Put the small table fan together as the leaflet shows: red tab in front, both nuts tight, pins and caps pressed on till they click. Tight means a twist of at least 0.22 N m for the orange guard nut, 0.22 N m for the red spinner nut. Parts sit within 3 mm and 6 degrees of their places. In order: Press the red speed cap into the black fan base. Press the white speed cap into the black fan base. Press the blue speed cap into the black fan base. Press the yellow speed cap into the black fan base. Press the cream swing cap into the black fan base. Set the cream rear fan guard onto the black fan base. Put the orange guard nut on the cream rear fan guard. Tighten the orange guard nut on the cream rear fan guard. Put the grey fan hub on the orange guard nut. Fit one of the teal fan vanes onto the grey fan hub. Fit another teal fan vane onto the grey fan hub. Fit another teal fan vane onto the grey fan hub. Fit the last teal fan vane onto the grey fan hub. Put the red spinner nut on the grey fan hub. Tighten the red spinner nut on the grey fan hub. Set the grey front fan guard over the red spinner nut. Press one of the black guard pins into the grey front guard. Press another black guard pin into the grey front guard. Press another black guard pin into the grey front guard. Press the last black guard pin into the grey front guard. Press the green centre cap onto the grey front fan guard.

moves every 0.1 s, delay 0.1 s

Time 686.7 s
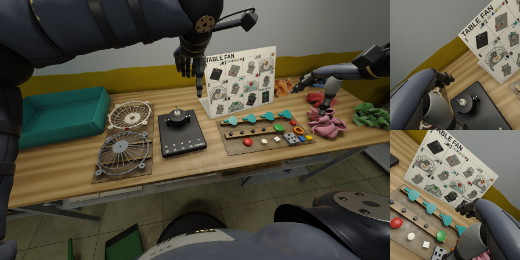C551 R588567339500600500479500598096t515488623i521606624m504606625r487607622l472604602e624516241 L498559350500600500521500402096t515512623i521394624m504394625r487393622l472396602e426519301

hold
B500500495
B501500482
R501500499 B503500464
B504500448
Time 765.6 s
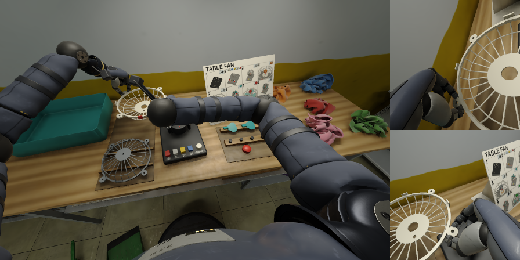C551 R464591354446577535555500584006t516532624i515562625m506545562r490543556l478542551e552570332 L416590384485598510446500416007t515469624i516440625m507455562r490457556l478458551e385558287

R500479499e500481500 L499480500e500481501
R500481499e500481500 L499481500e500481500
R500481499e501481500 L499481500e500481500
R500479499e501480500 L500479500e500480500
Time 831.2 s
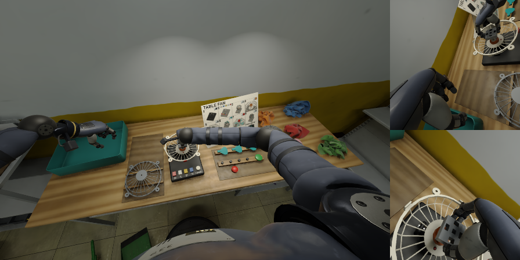C551 R478661361499600499472501596046t515517624i524578625m507578625r490542556l478542551e564596321 L400623336493600505442500418026t515481624i515424625m506456574r490460566l479461560e361566241

R500507500
R500508500t504532491i498482497m499484496r500501499
R500507500
R500506499
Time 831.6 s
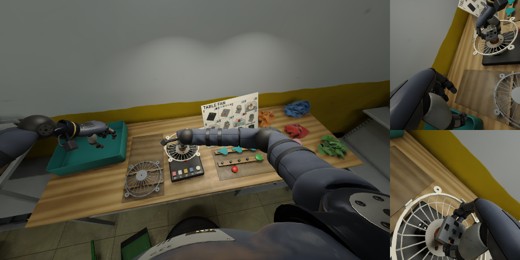C551 R478664361499600499472501596046t515517624i524578625m507578625r490543556l478542551e563598320 L400623336493600505442500418026t515481624i515424625m506456574r490460566l479461560e361566241

R500505499
R500504500
R500504500
hold
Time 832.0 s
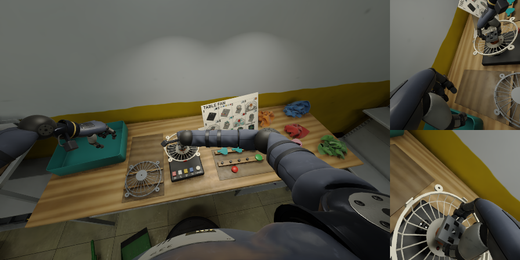C551 R478666361499600499472500596046t516517624i524578625m506578625r490543556l478542551e563598320 L400623336493600505442500418026t515481624i515424625m506456574r490460566l479461560e361566241

hold
R501500499
hold
hold
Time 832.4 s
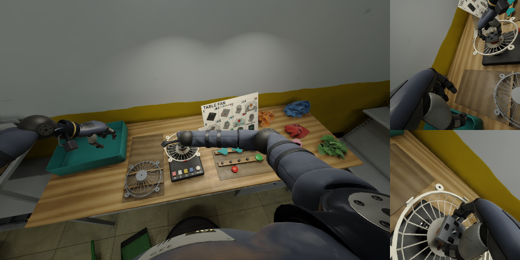C551 R478666361499600499472500596046t516517624i524578626m506578625r490543556l478542551e563599320 L400623336493600505442500418026t515481624i515424625m506456574r490460566l479461560e361566241

R500502499
R500505499
R500505499
R501505500t501532491
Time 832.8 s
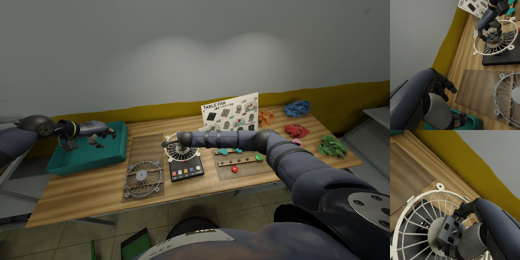C551 R478668361499600499472500596046t516517624i524578626m506578625r490543556l478542551e563599320 L400623336493600505442500418026t515481624i515424625m506456574r490460566l479461560e361566241

hold
R500502499
hold
hold
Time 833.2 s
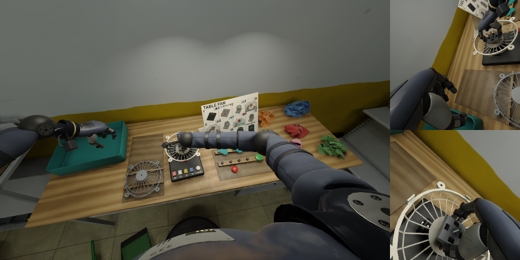C551 R478669361499600499472500596046t515517624i524578626m506578626r490543556l478542551e562600319 L400623336493600505442500418026t515481624i515424625m506456574r490460566l479461560e361566241

hold
Rt501516497i499491499m500492498
Rt500499500i500499500m500499500
Rt500498500i500501500m500501500
R501498500t500497500i500503500m500502500
R501494499t500497500i500504500m500504500
R500487500t500492500i500507500m500507500r500499502l500499501
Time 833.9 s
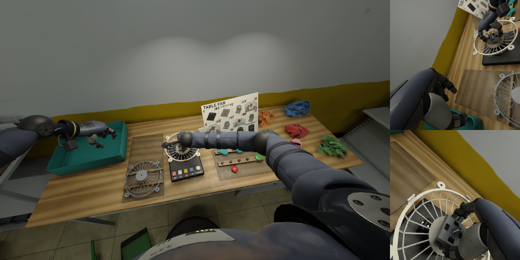C551 R478669361499600499472501596051t515515624i524581626m507580626r490543556l478542551e562600319 L400623336493600505442500418026t515481624i515424625m506456574r490460566l479461560e361566241

R500475500t500489500i500512500m500512500r500498506l501497503e504487507
R500466500t500491500i500507500m500507500r500499504l500499504e505483509
R500464501i500502500r500497504l500499503e505483509
R500469500t500499500r500499505l500499506
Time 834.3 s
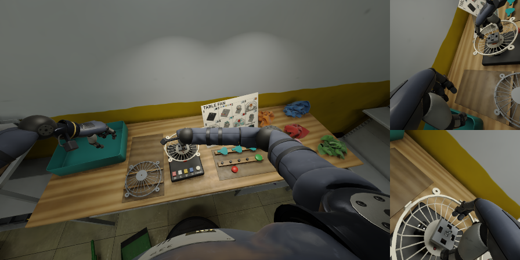C551 R478660360499600500472500596071t515505625i524591626m507591626r490541560l478540553e564595322 L400623336493600505442500418026t515481624i515424625m506456574r490460566l479461560e361566241

R500481500m500499500
hold
Rr500500502
Rr500500501
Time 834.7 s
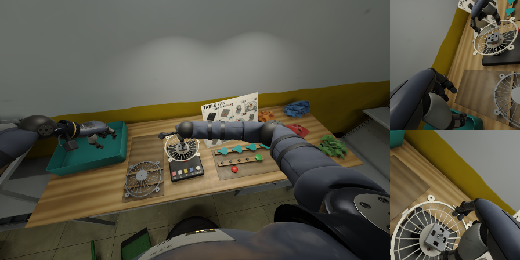C551 R478651361499600499472500596071t515504624i524590626m507590626r490540565l478539559e565592323 L400623336493600505442500418026t515481624i515424625m506456574r490460566l479461560e361566241

R500499500
L500499500
Re500502501 Le500501500
Re501504502 Le499504500
Re501506503 Le499507499
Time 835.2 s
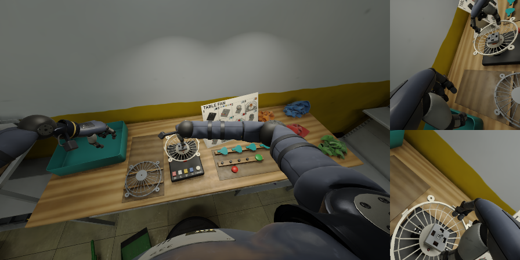C551 R478650361499600499472501596071t515504624i524590626m507590626r490540566l478539559e565592324 L400622337493600505442500418026t515481624i515424625m506456574r490460566l479461560e361566241

Re501507503 Le499509499
R500499500e501508503 Le499511499
Re501509503 L500499500e499512500
Re501510503 Le499514500
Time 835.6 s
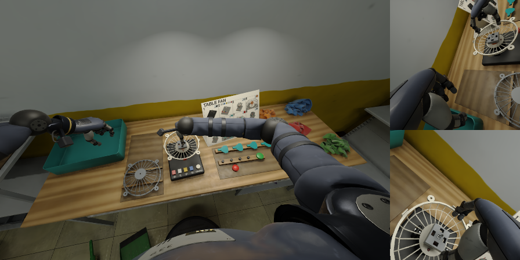C551 R478644361499600499472500596071t515504624i524590626m507590626r490540566l478539559e566589325 L400616336493600505442500418026t515481624i515424625m506456574r490460566l479461560e361565241

Re501511504 Le500515500
Re501512504 Le499516500
Re501512504 L500499500e500517501
Re500511504 Le500516501
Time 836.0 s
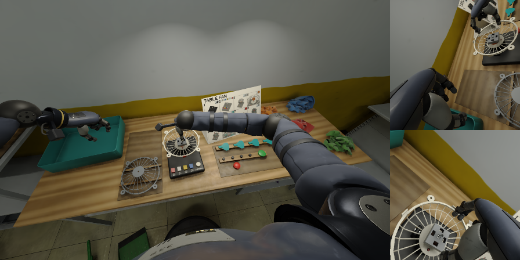C551 R478635361499600499472500596071t515504624i524590626m507590626r490540566l478539559e567586327 L400607336493600505442500418026t515481624i515424625m506456574r490460566l479461560e361563241

Re500511504 Le500516502
Re500512504 Le500517502
Re500512504 Le500517503
Re499511503 Le500515503
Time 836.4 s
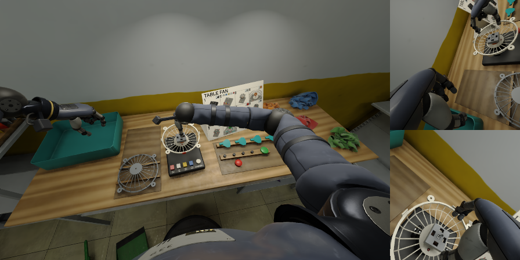C551 R478626361499600499472500596071t515504624i524590626m507590626r490540566l478539559e567581328 L400598336493600505442500418026t515481624i515424625m506456574r490460566l479461560e361561242

R500500500e499509503 L500500500e500514503
Re499507502 Le500512502
Re499507502 Le500510502
R500500500
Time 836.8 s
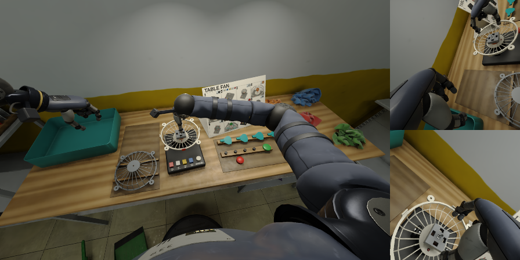C551 R478619361499600499472500596071t515504624i524590626m507590626r490540566l478539559e567578329 L400591336493600505442500418026t515481624i515424625m506456574r490460566l479461560e361558243

Re499505501 L501501500e500506501
Le500504501
hold
hold
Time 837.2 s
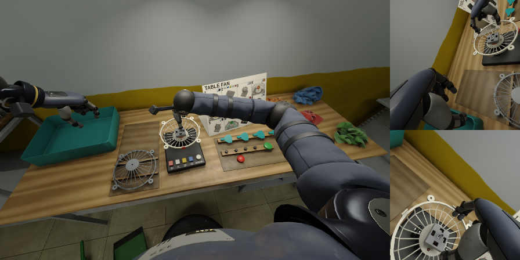C551 R478616361499600499472500596071t515504624i524590626m507590626r490540566l478539559e566576330 L400588336493600505442500418026t515481624i515424625m506456574r490460566l479461560e361557244

hold
hold
R516503501
R534505503500501500500
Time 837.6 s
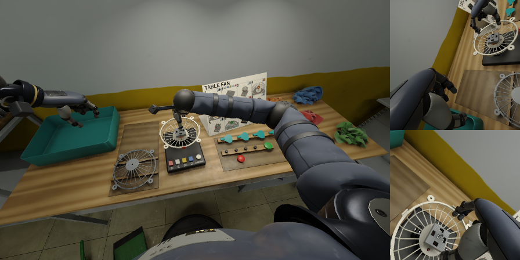C551 R479616361499600499472500596071t515504624i524590626m507590626r490540566l478539559e566576330 L400588336493600505442500418026t515481624i515424625m506456574r490460566l479461560e361557244

R550506504500502501500
R557506504500502501500e552497481
R560508504500502501500e553494477
R559509505500502500500e552494473
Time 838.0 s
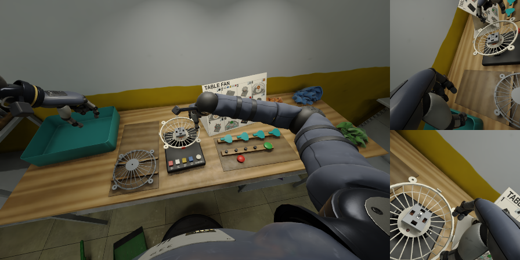C551 R500619362498600500475500597071t515504624i524590626m507590626r490540566l478539559e584577324 L400588336493600505442500418026t515481624i515424625m506456574r490460566l479461560e360557243

R559511504499503500500e548494470
R559512505499503501500e545492467
R559515504500502501500e541492465
R558517504500502501500e536492465
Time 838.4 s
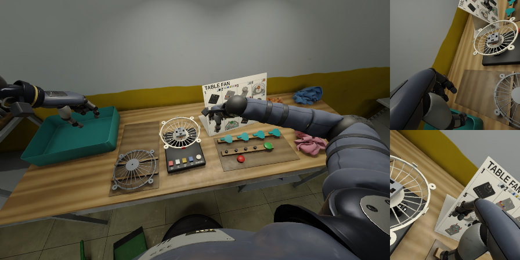C551 R529625365497600499479500598071t515504624i524590626m507590626r490540566l478539559e609573307 L400588336493600505442500418026t515481624i515424625m506456574r490460566l479461560e361557243

R557518504500502501500e531490466
R556519505500503501500e527487468
R555521505
R551522504500502500500
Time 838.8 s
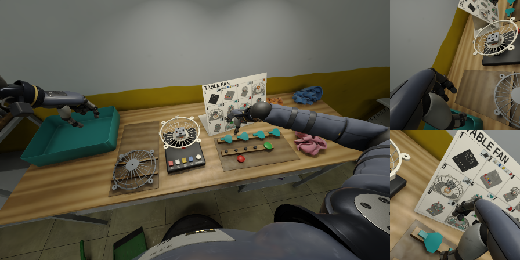C551 R550632366496600499482500598071t515504624i524590626m507590626r490540566l478539559e619569297 L400588336493600505442500418026t515481624i515424625m506456574r490460566l479461560e361557244

R535525502
R517525501500501500500
R505517501
hold
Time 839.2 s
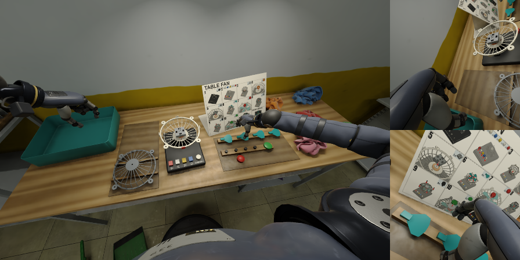C551 R562642367496600499483500599071t515504624i524590626m507590626r490540566l478539559e623568290 L400588336493600505442500418026t515481624i515424625m506456574r490460566l479461560e360557244

R500500500
hold
hold
L500500500
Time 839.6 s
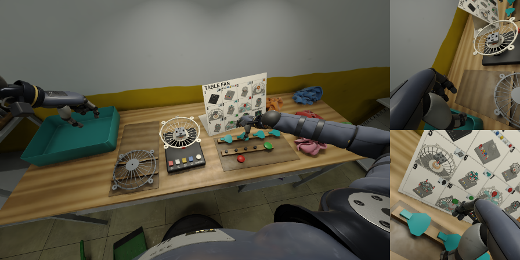C551 R562642367496600499483500599071t515504624i524590626m507590626r490540566l478539559e623568290 L400588336493600505442500418026t515481624i515424625m506456574r490460566l479461560e361557244

Ri500501500m500499499
Rt500496500i498505500m499485495
Rt500491500i495511500m498465480
Rt500486499i493514498m499459462
Rt500488499i493510498m501470459
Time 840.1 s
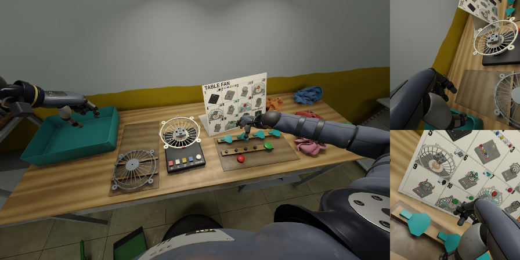C551 R562642367496600499483500599069t515498625i521599626m505565614r490540566l478539559e623568290 L400588336493600505442500418026t515481624i515424625m506456574r490460566l479461560e361557243

hold
hold
Rm500499493
hold
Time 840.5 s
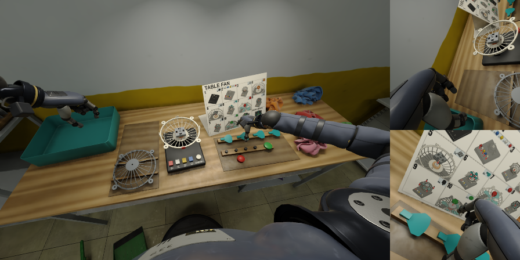C551 R562642367496600499483500599071t515489623i515605624m506544579r490540566l478539559e623568290 L400588336493600505442500418026t515481624i515424625m506456574r490460566l479461560e361557243

hold
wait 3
Rt500509501i500490501
Rt500516501i500484501
Rt500515501i500484501
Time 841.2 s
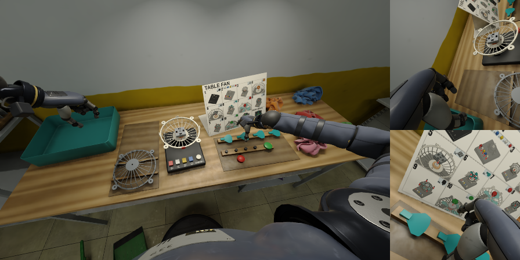C551 R562642367496600499483500599064t515493624i515599625m506544575r490540566l478539559e623568290 L400588336493600505442500418026t515481624i515424625m506456574r490460566l479461560e361557243

Rt500513500i500487500
Rt500513500i500486500
Rt500514500i500487500
Rt500513500i500488500
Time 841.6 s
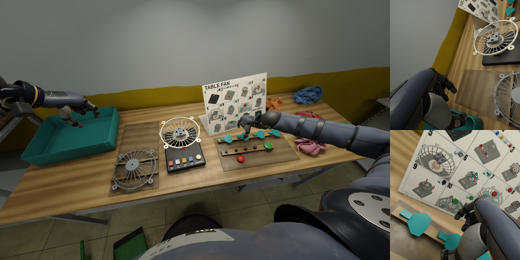C551 R562642367496600499483500599040t515508624i515583625m506544575r490540566l478539559e623568290 L400588336493600505442500418026t515481624i515424625m506456574r490460566l479461560e361557243

Rt500510500i500489500
Rt500508500i500496500
Rt500503500i500495500
Rt501503500
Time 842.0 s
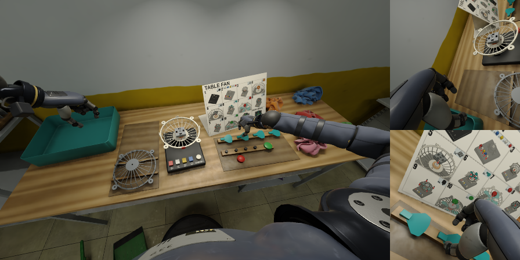C551 R562642367496600499483500599019t514522624i515570625m506543574r490540566l478539559e623568290 L400588336493600505442500418026t515481624i515424625m506456574r490460566l479461560e361557243

Rt501500500i500498500
Rt501509498i501491498m500500498r500501499l501500499
Rt500502500i500499500m501500500r500500501l501500500
Rt500509498i501491498m500500499r500500499l500500499
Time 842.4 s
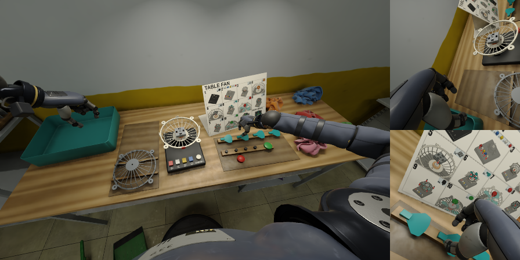C551 R562642367496600499483500599011t515527624i516565625m506543573r490540565l479539559e623568290 L400588336493600505442500418026t515481624i515424625m506456574r490460566l479461560e361557243

Rt500498501i500502501m500500501r500500501l500500501
R500502500i499503501
R499513499499500501500
R499524499
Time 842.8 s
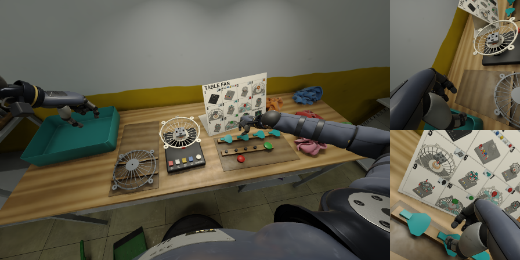C551 R562643367496600499483500599012t515528624i516566625m506543574r490540566l479539560e623569290 L400588336493600505442500418026t515481624i515424625m506456574r490460566l479461560e361557244

R499526499499501501500
R500522500
R500513500
hold
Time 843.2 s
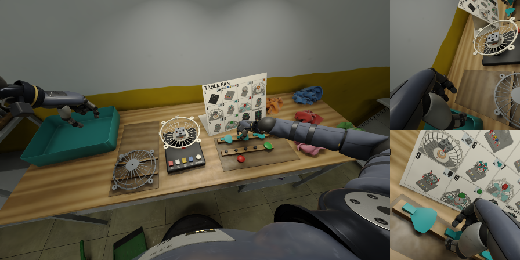C551 R562652367495600498484501599013t515527624i515567626m506543574r490540566l479539560e622572291 L400588336493600505442500418026t515481624i515424625m506456574r490460566l479461560e361557243

hold
Rt500501500i500498500
Rt500506500i501494500
hold
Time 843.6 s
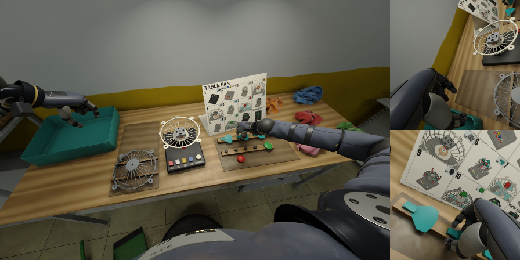C551 R562653367495600498484501599011t515528624i515565626m506543574r490540566l479539560e621573292 L400588336493600505442500418026t515481624i515424625m506456574r490460566l479461560e361557243

Ri501494500
Rt499504500i500494500
Rt499504500i500494500
Rt500502500i500499500
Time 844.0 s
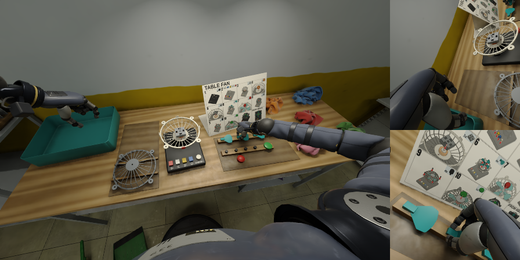C551 R562653367495600498484501599004t515533625i516560626m506543574r490540566l479539560e621573292 L400588336493600505442500418026t515481624i515424625m506456574r490460566l479461560e361557243

Rt501510496i502488495m500500499r500500499l500500499
Rt502520492i504478490m500500497r500500497l501500497
Rt503526489i505473487
Rt503526489m500500497r500500497
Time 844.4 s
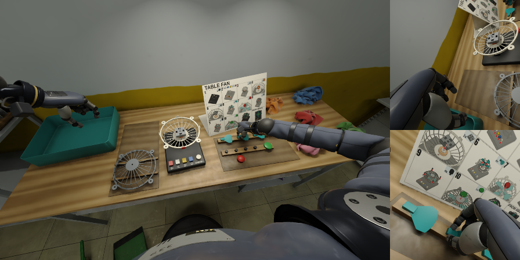C551 R562653367495600498484501599001t515534624i516558625m506544572r490540564l479539558e621573291 L400588336493600505442500418026t515481624i515424625m506456574r490460566l479461560e361557243

R500497499t503527489i505473487m500500497r500500497l501500497
R500494499m500500497
R500490500t503526489m500500497r500500497
R500487499m500500497r500500497l500500498
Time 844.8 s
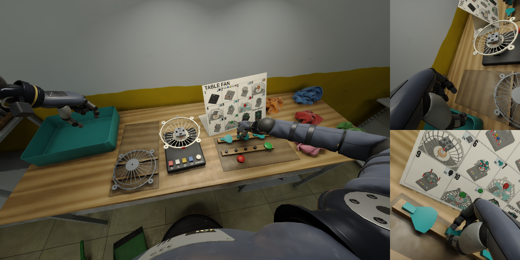C551 R562651367495600498484501599001t515535624i517558625m506544568r491540561l480539555e622572291 L400588336493600505442500418026t515481624i515424625m506456574r490460566l479461560e361557243

R500484499
R500482500m500500497r499501497l500501498
R499484501
R500487500m500500497l500501499
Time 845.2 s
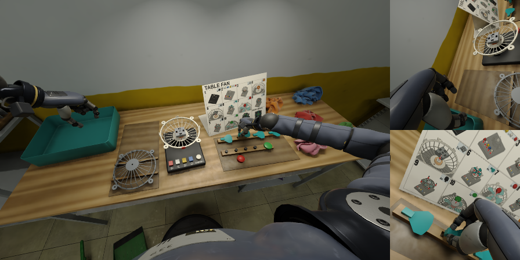C551 R562645367495600498484501599001t515535624i517558625m506544566r490540558l479540553e623570290 L400588336493600505442500418026t515481624i515424625m506456574r490460566l479461560e361557244

R500492500
hold
Rt504526489m500501499r500501499l500501499
R500500500
hold
R493493500500496500500
